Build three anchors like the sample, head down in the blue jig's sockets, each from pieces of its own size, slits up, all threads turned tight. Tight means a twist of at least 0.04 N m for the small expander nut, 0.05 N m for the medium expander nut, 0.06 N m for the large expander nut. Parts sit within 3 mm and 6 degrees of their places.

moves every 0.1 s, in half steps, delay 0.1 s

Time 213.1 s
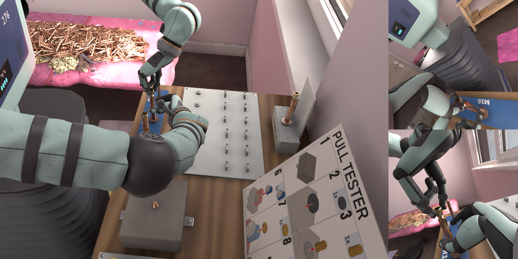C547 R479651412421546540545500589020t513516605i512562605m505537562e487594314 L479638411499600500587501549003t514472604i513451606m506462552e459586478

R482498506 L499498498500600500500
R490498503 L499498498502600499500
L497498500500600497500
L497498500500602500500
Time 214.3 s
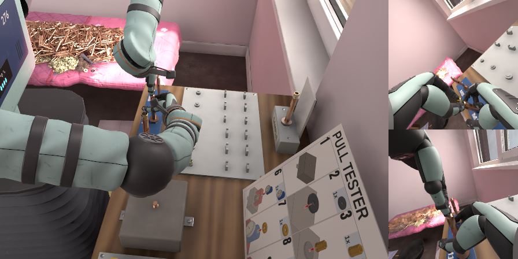C547 R477652412421546540545500589020t513516605i512562605m505537562e486594315 L479638412500600501478501402003t514472604i513451606m506462552e478552446

L497498500500594500500t499490497
L497498500500572500500
L497498500500546500500
L499498498500522500500
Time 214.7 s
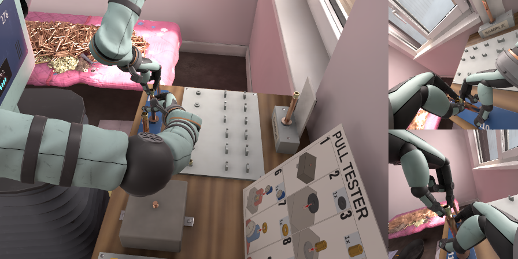C547 R477652413421546540545500589020t513516605i512562605m505537562e486594315 L479638412500600500430501429003t513472604i513451606m506462552e476545446

hold
hold
hold
R499498498t500507500i500495500 L498498501499496498500t500495498i501506498
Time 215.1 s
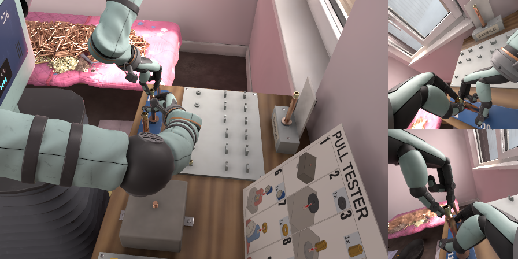C547 R477652413421546540545500589020t513516605i512562605m505537562e486594315 L479638412500600500428501431003t513472604i513451606m506462552e476544446

Rt500512500i500489500 L498498501499490498500t501500500i500501500
R499498498t500512500i501489500 L497498500500486500500t500501500i500499500
Rt500503499i500497499 L499498498500480500500t500501500i500498500
Rt501508498i501493498m500500498 L499498498500460500500t500502500i500498500e506524501
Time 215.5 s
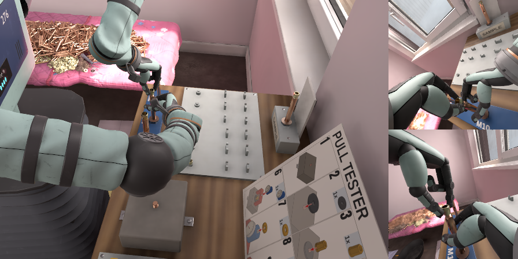C547 R477652412421546540545500589005t513527605i513552605m505537562e486594314 L479638412501600500436501424006t513474605i513449606m506462552e477545446

Rt500501500i500499500m500500501 L497498500500438500500t500502500i499497500
Rt500504499i500497500m499500500 L499498498500416500500t500504500i499494500m500501504
Rt500506498i501495499m500500498 L499498498500402500500i500495500
Rt500499501i500501501m500500501 L496496498500394500500m500501506
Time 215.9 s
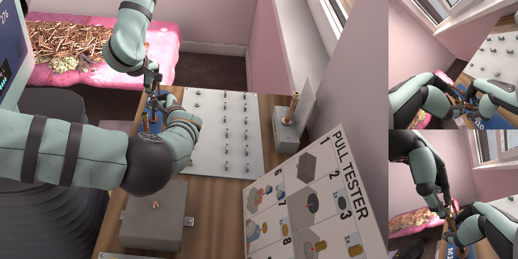C547 R477652412421546540545500589000t513531603i513549604m505537561e486594315 L479638412501600500490500400012t513478605i513444606m506463555e478553447

Rt500499500i500501500m500500501 L496496498500392500500t500499500m500500504
R497496500t500503499i500497499m500500499 L499498498500394500500t500499500i500500499m500499503e492558540
Rt501510497i502490497m500500497 L497498500500394500500m500499503
Rt500498501i500502501m500500501 L497498500500392500500
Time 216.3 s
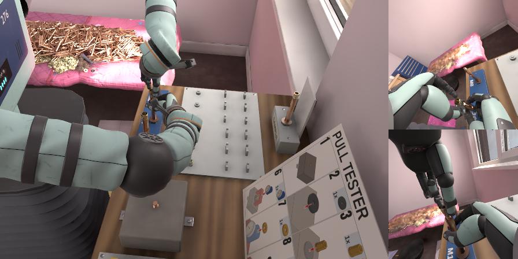C547 R477652412421546540545500589000t513534603i514545603m505537560e486594314 L479638412500600501567501426012t513478605i513444605m506463560e476565455

Rt500501500i499500500m500500501 L497498500500394500500
Rt500504499i500496499m500500498 L497498500500394497500
Rt499496501i499502501m500500501 L497498500500394497500m500501501
L499498498500392500500
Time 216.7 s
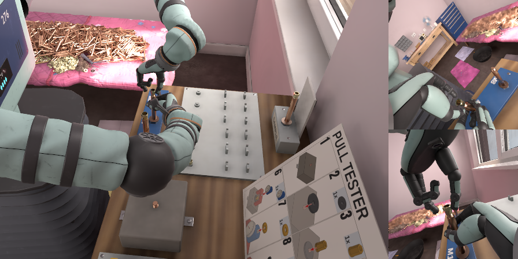C547 R477652412421546540545500589000t513534603i514546604m505536560e486594314 L479638412500600501600500498012t513478605i513443605m506463561e468578469

Ri499504501m500500502 L499498498500392500500
L497498500499392498500e427558560
Rt500499500i500501500 L497498500499392498500
L498498497500392500500
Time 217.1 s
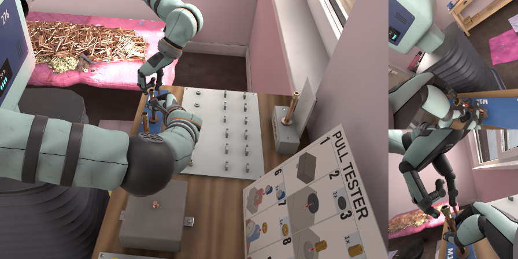C547 R477652413421546540545500589001t512529604i513549605m505536562e487594314 L479638412500600501569500573012t513478605i513443605m506464562e452590482

L498498497500392500500
L498498497499392498500
L498498497499398498500
L499496496499424498500
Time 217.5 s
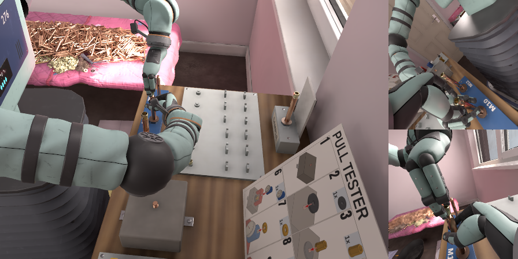C547 R477652413421546540545500589001t512529604i513550605m505536562e487594314 L479638412499600500495500600012t513478605i513443605m506464562e435595491

L499496496499452498500
L499498496499478498500
L498498497500494500500
hold
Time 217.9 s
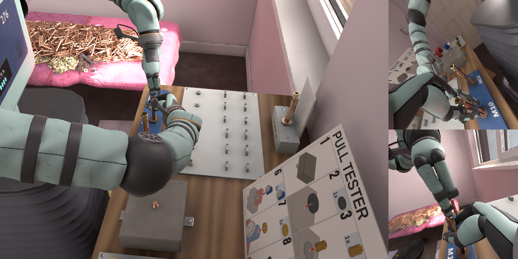C547 R477652412421546540545500589001t512529604i513550605m505536562e487594314 L479638412500600500473500596012t513478605i513443605m506464562e431597492

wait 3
L498498497
hold
hold
L498496497t500497500i500501500
L498496497502502499500t500495500i500504500
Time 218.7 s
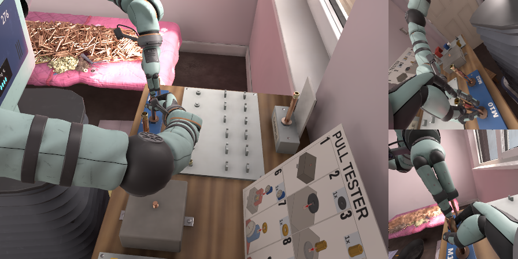C547 R477652412421546540545500589001t512529604i513550605m505536562e487594314 L479638411500600500473500596011t513477605i513444605m506464562e431597492

L498496497502504499500t500495500
L498498497500508500500t500495500i500504500
L499498498500514500500t500495500i500504500
L499496498500520500500t499495500
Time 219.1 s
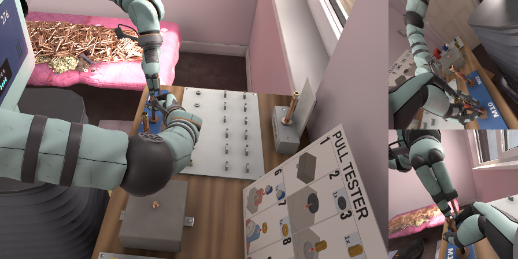C547 R477652412421546540545500589001t512529604i513550605m505536562e487594314 L479638411500600500479500598004t513472605i513447605m506464562e432596492

L498496497500538500500t500497499i500502499
L498498497500558500500t500493497i501507498m500500499
L499498498500580500500t501489495i502511496m500500497
L499498498500598500500t501489496i502511496
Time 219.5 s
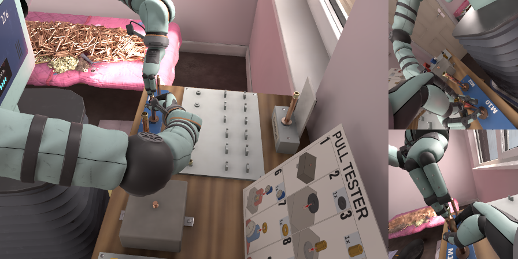C547 R477652413421546540545500589001t512529604i513550605m505536562e487594314 L479638411500600500522500598002t513470604i513448605m506463561e440594489

L499496498500608500500t501489496i502512496m500500497
L498496497502610499500m500500497
L496496498502610499500
L497496500502610499500m500500497
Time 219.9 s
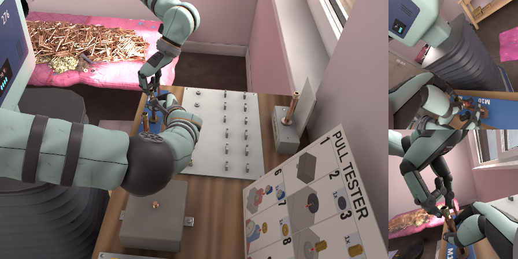C547 R477652412421546540545500589001t512529604i513550605m505536562e487594314 L479638411500600499586500550002t513470604i513449605m506463557e458586478

L499496498502608499500
L499496498502608499500
L497496500502610499500m500500498
L497496500502610499500
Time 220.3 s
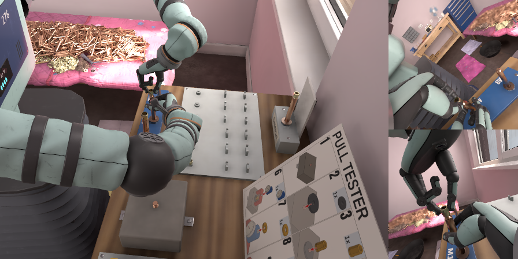C547 R477652412421546540545500589001t512529604i513550605m505536562e487594314 L479638411500600499596500471002t513470604i513449605m506463555e471574464

L499496498502608499500
L499496498502608499500m500499499
L499496498502608499500
L497496500500608500500e511452460
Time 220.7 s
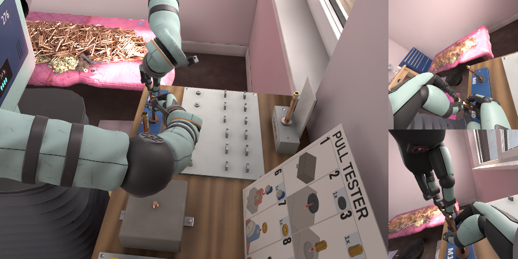C547 R477652412421546540545500589001t512529604i513550605m505536562e487594314 L479638411500600500543500410002t513470604i513449605m506463553e478560451

L497496500500608500500
L499496498500608500500
L499496498500608500500
L499496498500602500500
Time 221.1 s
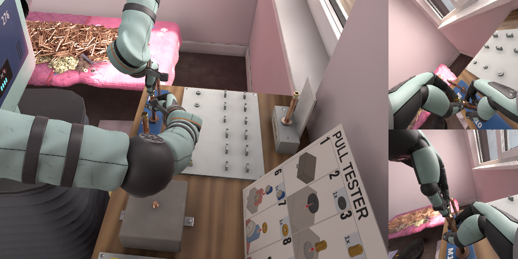C547 R477652412421546540545500589001t512529604i513550605m505536562e487594314 L479638411500600500462500408002t513470604i513449605m506462553e478550446

L497496500500576500500
L497496500500546500500
L499496498500522500500
hold
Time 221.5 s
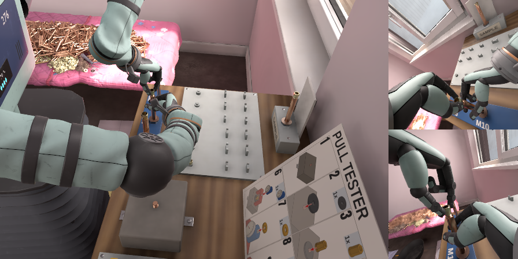C547 R477652412421546540545500589001t512529604i513550605m505536562e487594314 L479638411500600500428500431002t513470604i513449605m506462553e476545446

hold
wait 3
L498496501
hold
hold
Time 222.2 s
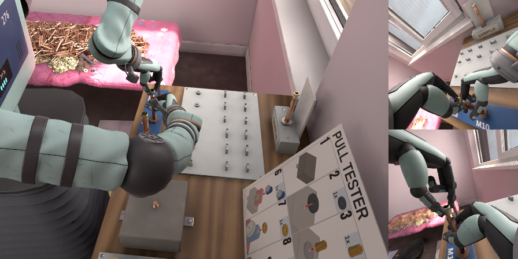C547 R477652412421546540545500589001t512529604i513550605m505536562e487594314 L479638412500600500428500431002t513470604i513449605m506462553e476544446

hold
L499496498500496500500t500494498i501506498
L499496498500492500500t501500500i500501500
L496496498500488500500t500501500i500499500
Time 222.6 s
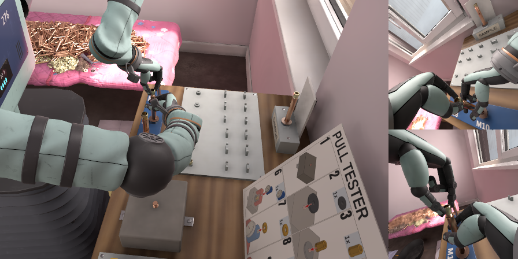C547 R477652412421546540545500589001t512529604i513550605m505536562e487594314 L479638412499600500430500428003t513471604i513448605m506462553e476545446

L496496498500480500500t500501500i500498500e503514500
L499496498500460500500t500502500i500498500
L500498500500440500500t500502500i500497500
L498498501500420500500i500498500
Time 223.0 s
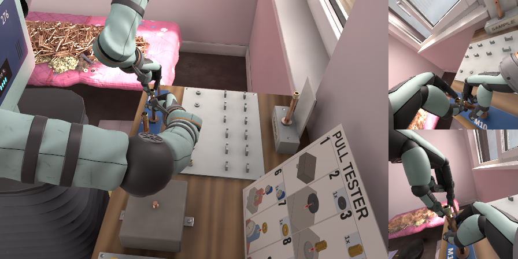C547 R477652412421546540545500589001t512529604i513550605m505536562e487594314 L479638412499600500454500411007t513473604i513446605m506462553e477548446

L497498500500406500500t500503500i500500499m500500501
L497498500500400500500i500501500m500500502
L497498500502400499500i500500501m500501504e499554530
L497498500500400500500t500502500i500499501m499500505
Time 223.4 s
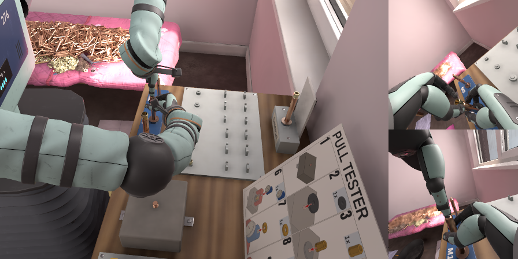C547 R477652412421546540545500589001t512529604i513550605m505536562e487594314 L479638412500600500527500404010t513476604i513445605m506463555e478558450

L497498500500400500500m499500502
L497498500500402500500m500500502
L497498500500402500500m500500502
L497498500500400500500
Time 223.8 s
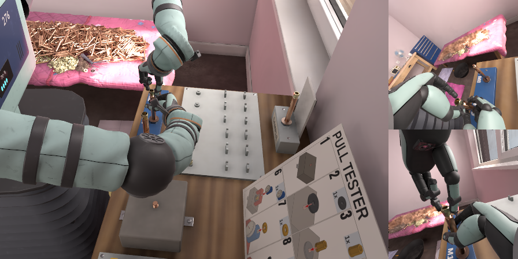C547 R477652412421546540545500589001t512529604i513550605m505536562e487594314 L479638411500600500586500450011t513477604i513444606m505463559e474570460

L497498500500400500500m500500502
L497498500500400500500m500500502
L499498498500400500500
L499498498500400500500m500500502e436558555
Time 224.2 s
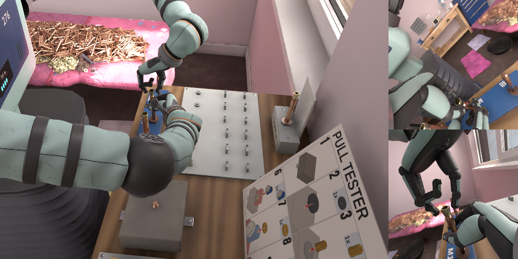C547 R477652412421546540545500589001t512529604i513550605m505536562e487594314 L479638411500600500597500524011t513477604i513444606m505463561e464582473

L496498498500398500500
L497498500502398499500
L499498498500400500500
L498498497500400500500
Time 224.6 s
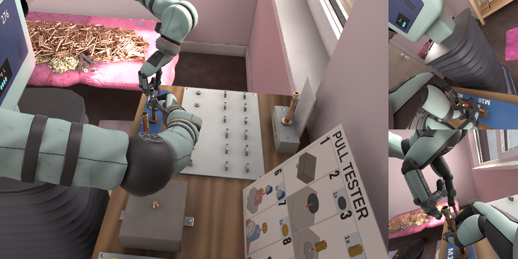C547 R477652413421546540545500589001t512529604i513550605m505536562e486594314 L479638412500600500553500585011t513477604i513444606m505463562e447592485

L498498497500400500500
L499498498500400500500
L498496497500404500500
L498496497499426498500
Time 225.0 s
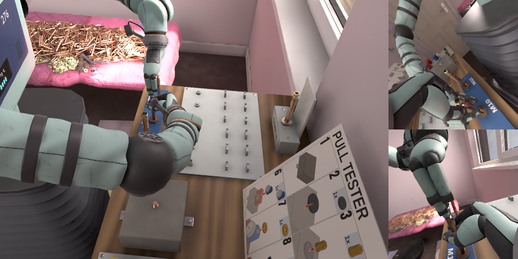C547 R477652413421546540545500589001t512529604i513550605m505536562e486594314 L479638412500600501481499598011t513477604i513444606m505463562e433596492

L498496497497452500500
L499498496498476501500
hold
hold
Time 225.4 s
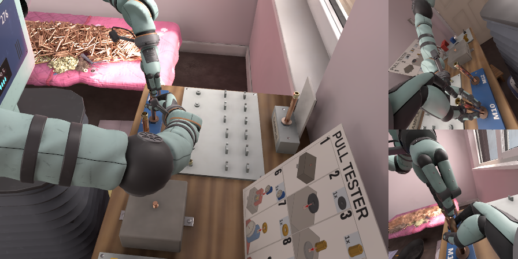C547 R477652412421546540545500589001t512529604i513550605m505536562e486594314 L479638411500600500459500591011t513477604i513444606m505463562e429598492

hold
L497496500
hold
L498498497500502500500t499495500i500506500
L498498497500506500500
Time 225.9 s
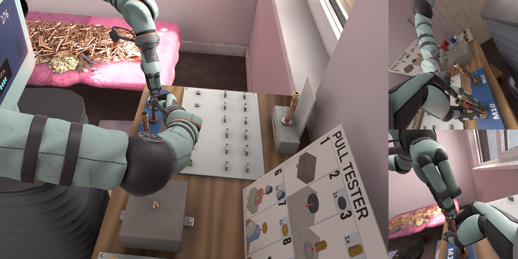C547 R477652413421546540545500589001t512529604i513550605m505536562e486594314 L479638411500600500460500591011t513477604i513444606m505463562e429598492

L496496498500510500500i500507500
L497498500502510499500t500496500i501507500
L499498498502512499500t501498499i501504498
L498496497500516500500t501493498i501508497m500500499
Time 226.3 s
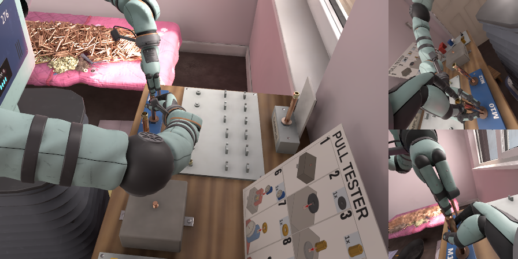C547 R477652412421546540545500589001t512529604i513550605m505536562e486594314 L479638411500600500466500594005t512474605i513450607m505463562e430597492

L498498497500528500500t501488496i502511495m500500497
L499498498500546500500t501487496i502511496
L497496500501568502500i502512496m500500497
L497496500500586500500m500500497
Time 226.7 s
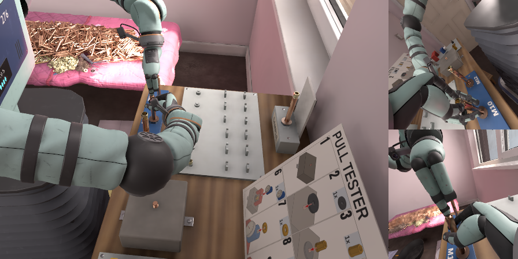C547 R477652413421546540545500589001t512529604i513550605m505536562e486594314 L479638411500600500494500600003t513473604i514451605m505463560e436595491

L499498498500596500500
L498496497500600500500m500500497
L498496497502602499500
L499496498502602499500
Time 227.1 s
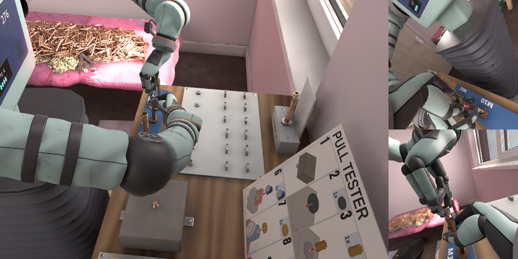C547 R477652412421546540545500589001t512529604i513550605m505536562e486594314 L479638411500600500562500579003t513473604i513451606m506463556e452589483

L499496498500600500500m500500498
L499498498500600500500
L497498500502602499500
L497496500500602497500m500499498
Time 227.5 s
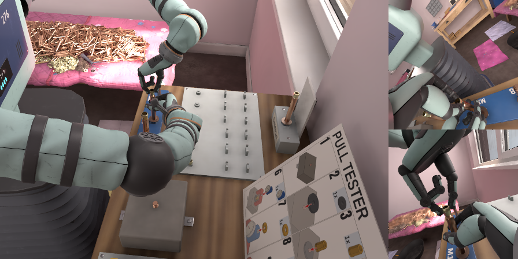C547 R477652412421546540545500589001t512529604i513550605m505536562e486594314 L479638412499600499599501513003t513473604i513451606m506463554e467579470

L498496497500600497500
L498498497502600499500
L499496498500600500500
L500496500500600500500
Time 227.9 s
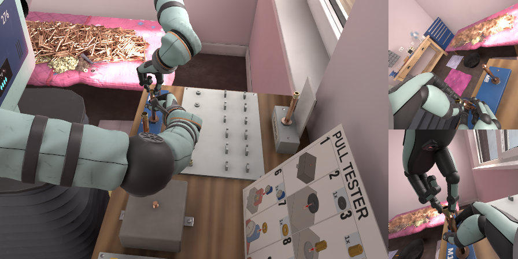C547 R477652412421546540545500589001t512529604i513550605m505536562e486594314 L479638412500600500581500441004t513473604i513451606m506462553e475567457

L499498498500600500500
L499496498500600500500e511456460
L499496498500600500500
L497498500500600500500
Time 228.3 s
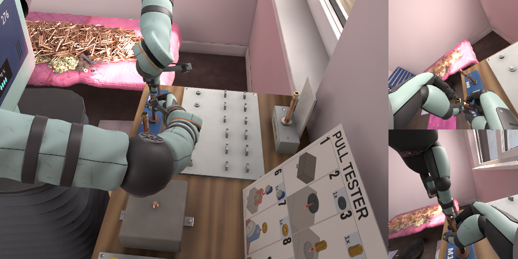C547 R477652412421546540545500589001t512529604i513550605m505536562e487594314 L479638412500600500517500401004t513473604i513451606m506462553e478556448

L497496500500600500500
L499496498500600500500
L499498498500584500500
L496496498499558498500
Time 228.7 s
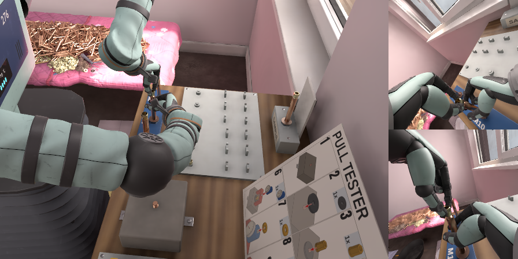C547 R477652412421546540545500589001t512529604i513550605m505536562e487594314 L479638412499600500444500417004t513473604i513451606m506462553e477546445

L497496500500532500500
L499496498500512500500
L499496498
hold
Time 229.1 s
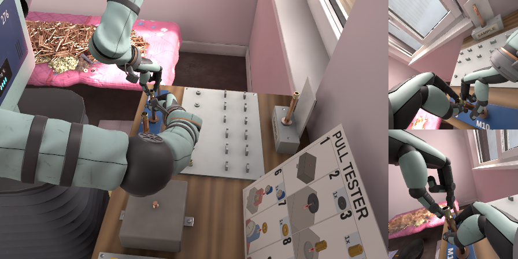C547 R477652412421546540545500589001t512529604i513550605m505536562e487594314 L479638411500600500427500431004t513473604i513451606m506462553e476544446

hold
L497496500500494500500t500494498i501506498
L499498498500490500500t501500500i500501500
L499498498500488500500t500501500i500499500
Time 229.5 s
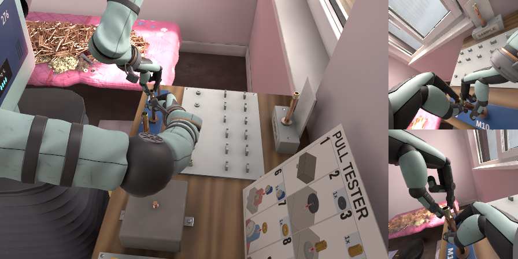C547 R477652412421546540545500589001t512529604i513550605m505536562e487594314 L479638412500600500430500429005t513473604i513451606m506462553e476545446

L499496498500480500500t500501500i500498500e502514503
L497496500500460500500t500502500i500498500
L497498500500440500500t500503500i499497500
L497498500500418500500t500504500i499494500m500502503
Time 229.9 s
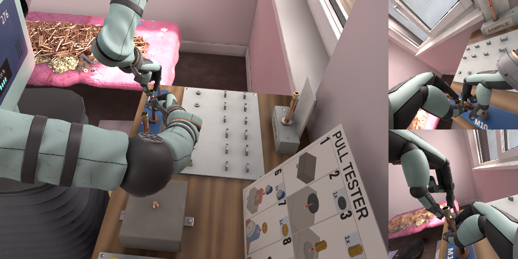C547 R477652412421546540545500589001t512529604i513550605m505536562e486594314 L479638412500600500448500414008t513475604i513449606m506462553e477549446

L497498500500400500500t500502500i500495500m500501503
L497498500500392500500m500501506
L497498500500392500500e498556531
L497498500500394500500
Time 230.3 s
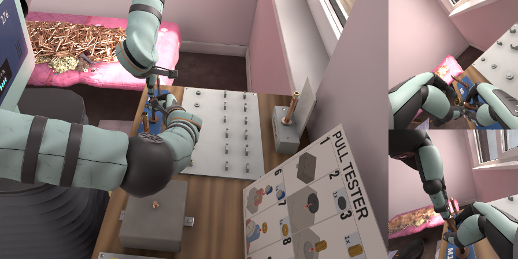C547 R477652412421546540545500589001t512529604i513550605m505536562e487594314 L479638411500600500522500402012t513478604i513443606m506463557e478559450

L497498500500394500500i500501499m500500502
L497498500500392500500m500500502
L497498500500392500500
L499498498500394500500m500500502e460568561
